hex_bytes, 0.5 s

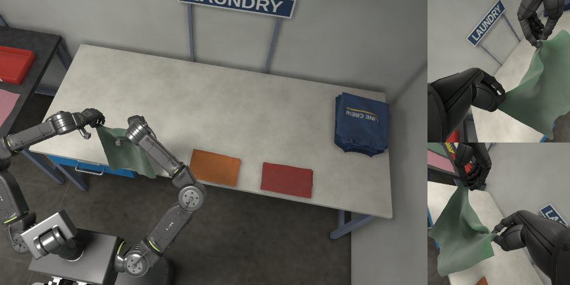R -295 1184 651, -3 100 8, -34 -9 94, 0, tips 13 42 101, 22 52 106, 3 41 102, -11 42 103, -23 43 92. L -448 1184 679, 4 100 8, -47 9 -88, 0, tips 15 -37 101, 19 -51 106, 3 -49 104, -10 -44 103, -23 -45 92. Base. Camera 2467, 2 89 45, 100 -2 0

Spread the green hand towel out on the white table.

7FD804803800800800FFF8008008008008008008008008008008008008008008007FF7FB803800800800FFF8008008008008008008008008008008008008008008005BB4DE807
